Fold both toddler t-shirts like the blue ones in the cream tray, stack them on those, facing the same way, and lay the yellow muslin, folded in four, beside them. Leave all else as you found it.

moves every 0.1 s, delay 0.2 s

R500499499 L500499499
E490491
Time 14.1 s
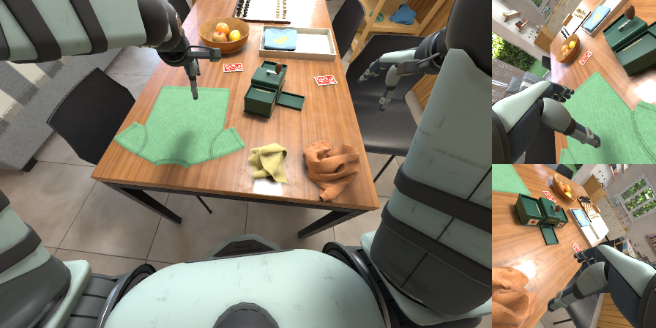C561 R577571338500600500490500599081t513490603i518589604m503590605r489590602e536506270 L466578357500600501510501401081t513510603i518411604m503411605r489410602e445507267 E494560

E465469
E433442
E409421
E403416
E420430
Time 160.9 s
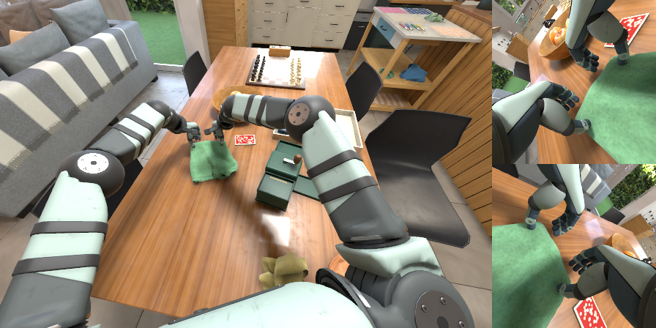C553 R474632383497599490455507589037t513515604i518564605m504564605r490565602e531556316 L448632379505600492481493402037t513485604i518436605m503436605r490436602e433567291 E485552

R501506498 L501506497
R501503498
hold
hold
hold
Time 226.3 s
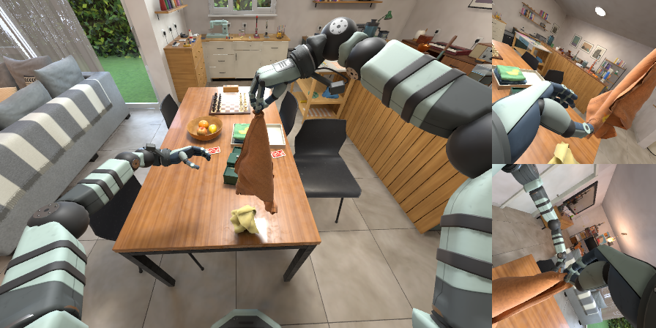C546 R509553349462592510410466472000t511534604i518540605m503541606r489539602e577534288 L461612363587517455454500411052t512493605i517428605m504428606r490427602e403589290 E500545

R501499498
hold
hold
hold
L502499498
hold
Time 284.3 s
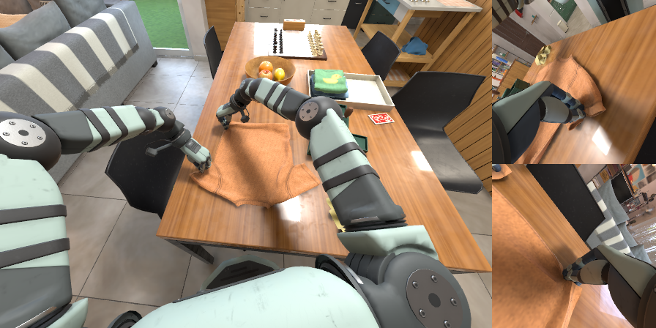C556 R481629386501600506402500520000t512539605i518538604m503542606r489538602e538563320 L462629333500600500408500540000t512463605i519458605m503459606r489462602e423546286 E486555

L500503499
hold
Lt507465478
R501501499 L500502499
R501499499 L502498499500498501500
R502497499 L504493499500497501500
R504493499500499501500 L507486499500495500500
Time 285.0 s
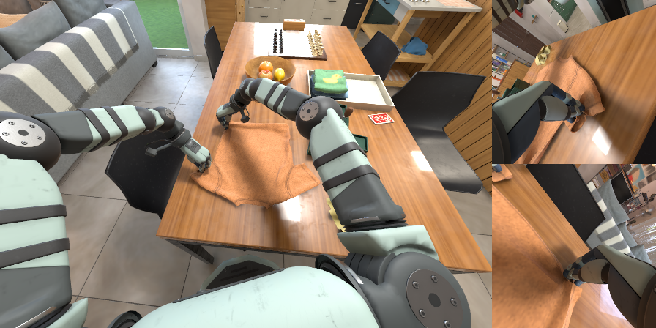C556 R481629386501600505402500520000t511541604i518538604m502543607r489538602e538563320 L462629333500600500408500539000t511460604i519459605m502459606r489462602e423545285 E486555

R505490498500499503500 L509481499500494500500
R504490498500499504500 L510481499501494500500
R504491498501499504500 L511484498501495500500
R505493498501499503500 L513486498500495501500
R506494498501499504500 L514487499500495502500
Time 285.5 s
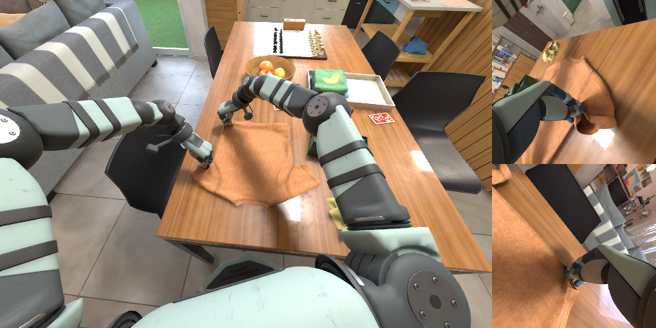C556 R483625386496600506402495518000t511542604i518538604m502543607r489538602e543561320 L467620332499600500404499529000t511459604i519459605m502459606r489462602e422540282 E486555

R507495498501500505500 L516488498501496502500
R507495499501500506500 L517489498501496502500
R507495498501499506500 L518489498501496503500
R507496498501499506500 L519490498501496504500
R507496498501500506500 L519492497501497504500
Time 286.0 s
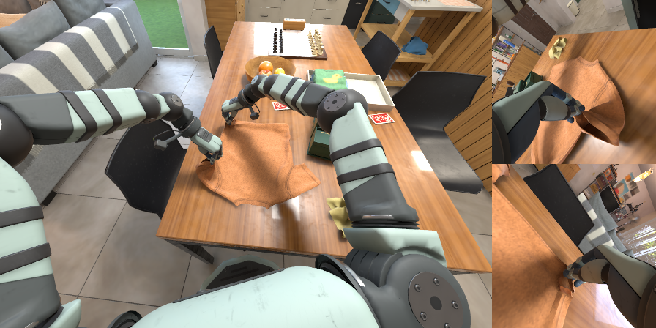C556 R486623386487599507402486517000t511542604i518538604m502543607r489538602e551559320 L475615332495600501403495522000t511459604i519459605m502459606r489462602e426535280 E486555

R506497498501500506500 L518494497501497503500
R505499498501500505500 L514496498501498503500
R503499498500500504500 L510497499
R501499498500500502500 L505498499500499501500
L501499499
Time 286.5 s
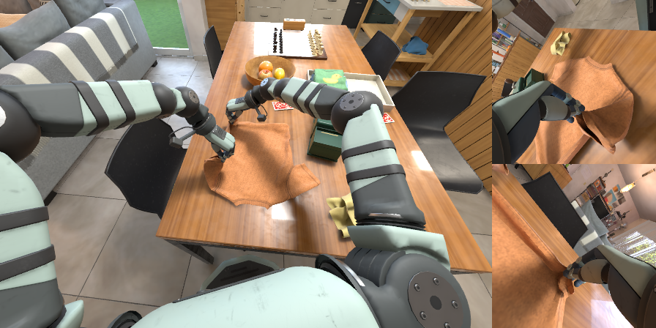C556 R488622386477597508404476517000t511542604i518538604m502543607r489538602e557561320 L484612332490599502402489518000t511459604i519459605m502459606r489462602e432532280 E486555

R500499499
hold
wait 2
R499500499
hold
hold
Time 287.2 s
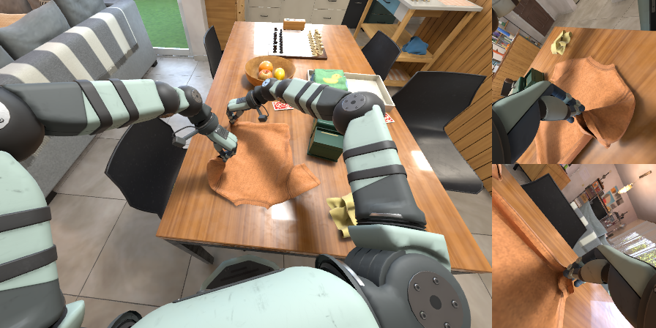C556 R489622386477597509404476516000t511542604i518538604m502543607r489538602e557561320 L484612332489599502402489518000t511459604i519459605m502459606r489462602e432532280 E486555

hold
R502499498501499501500 L505500498501499501500
R504499498501499503500 L511500498501498502500
R506499499501499505500 L518501497501498503500
R508500499501500507500 L522502498501497504500
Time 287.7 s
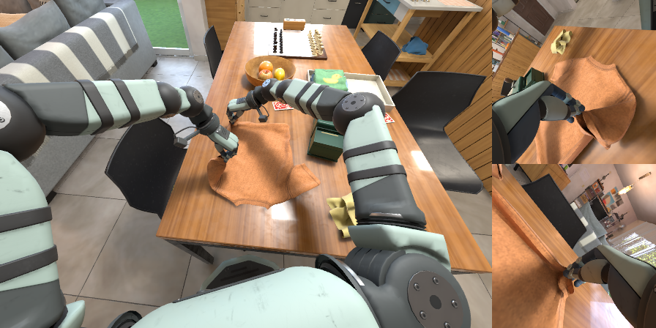C556 R490622386474596509405473515000t511542604i518538604m502543607r489538602e559561320 L487612331487599502402487516000t511459604i519459605m502459606r489462602e434531281 E486555

R508500499501499507500 L522503498501496504500
R508500499501499507500 L521503498501497504500
R507500499502499507500 L520504497501497503500
R507500498502499506500 L519505497501497503500
R507501498501499506500 L518507497500498503500
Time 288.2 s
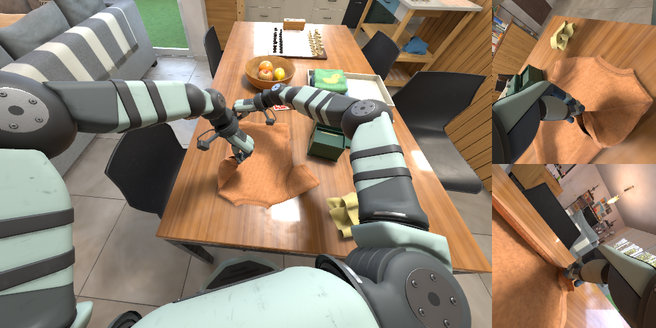C556 R493622386463592511408462513000t511542604i518538604m502543607r489538602e565566319 L497614331481598503402481511000t511458604i519460605m502459606r489462602e444531282 E486555

R506502498500499506500 L518509498500498503500
R506504499500500506500 L517512498501498503500
R506504499501500506500 L516513498501499503500
R506504498501499505500 L514514497500499503500
R505504499501499504500 L512513498500499502500
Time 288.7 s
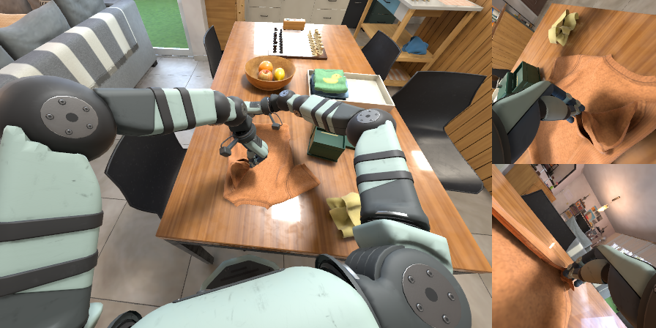C556 R497624386452587512413451512000t511542604i518538604m502543607r489538602e570572319 L507620330475597502404474507000t511458603i519459605m502459606r489462602e453534284 E486555

R503503499501500504500 L509511499m503514492
R501503498 L506508498500499501500t507470480
R500501498500500501500
L500500498
R500499499
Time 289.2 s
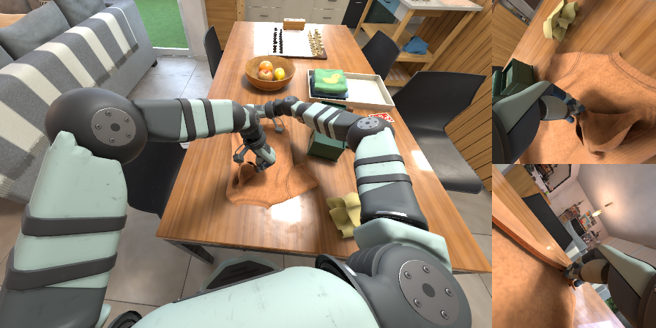C556 R498626386449585512416447511000t511542604i518538604m502543607r489538602e571575318 L511625330472596501404472506000t510456603i519460605m502458607r489462602e458538285 E486555

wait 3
R499498498 L499499499
L498499499
hold
L499500499
R499499499
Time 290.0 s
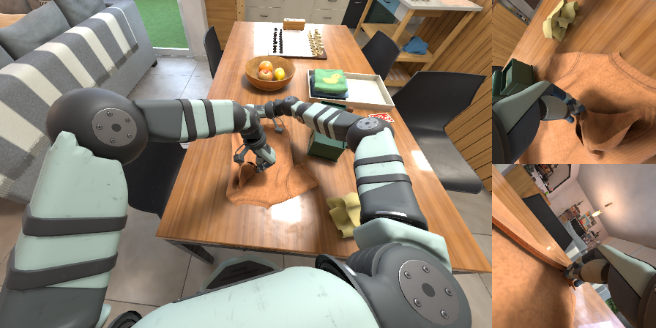C556 R498626386448585512416447511000t511542604i518538604m502543607r489538602e571575318 L511625330472596502404472506000t510455602i519460605m502458607r489462602e458538285 E486555

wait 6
R502499498 L501499499500500499500
R504499498 L502499498500500497500
R507500499501500500500 L504499498500499496500
R508500499 L505500498500498495500e492507505
R508500498 L505500498500498495500
